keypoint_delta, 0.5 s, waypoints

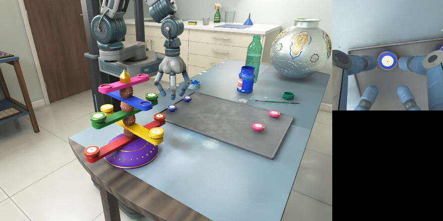R 24 364 901, 0 100 0, 100 0 2, 52, tips 0 -36 157, 35 0 158, 0 36 158, -35 0 158. Base. Camera 458, 0 45 89, 100 1 0

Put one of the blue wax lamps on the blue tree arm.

R499566502495500500504500500t500499500i500500500m500501500r499500500 B500500500
